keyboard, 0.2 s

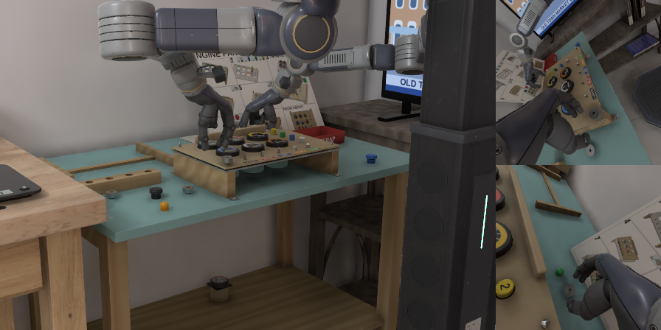R 34 459 1900, 0 100 0, -97 0 23, 38, tips 15 20 124, 24 74 126, 6 73 125, -10 40 66, -22 39 60. L -71 378 1499, -5 100 -2, -66 -5 -75, 38, tips 15 -20 125, 23 -73 125, 6 -73 125, -10 -40 66, -21 -39 59. Base. Camera 500, 0 27 96, 100 -1 0

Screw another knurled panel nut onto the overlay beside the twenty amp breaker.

L> a20 r3 w4 q8
